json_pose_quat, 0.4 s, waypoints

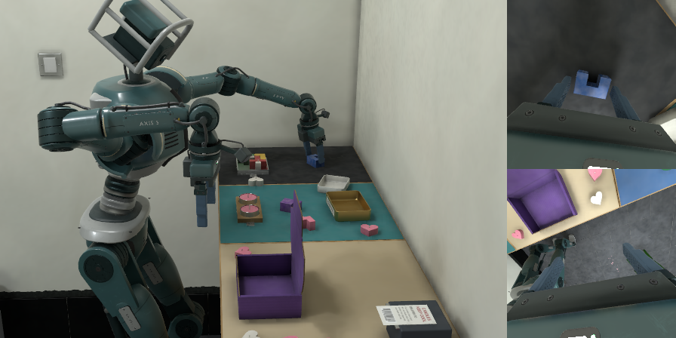R 292 -497 301, 0 0 -100, 0 -100 0, 110. L 521 599 34, 17 12 -98, 56 -83 -1, 73. Base. Camera 511 -1891 929, -8 93 -36, 100 9 0
{"right": {"position": [0.292, -0.497, 0.301], "rotation": [0.001, 1.000, 0.000, 0.000], "gripper": 0.110}, "left": {"position": [0.521, 0.599, 0.034], "rotation": [0.033, -0.951, -0.293, -0.098], "gripper": 0.073}, "base": [0.000, 0.000, 0.000]}

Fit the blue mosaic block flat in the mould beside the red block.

{"left": {"position": [0.522, 0.599, 0.032], "rotation": [0.033, -0.951, -0.292, -0.098], "gripper": 0.033}}
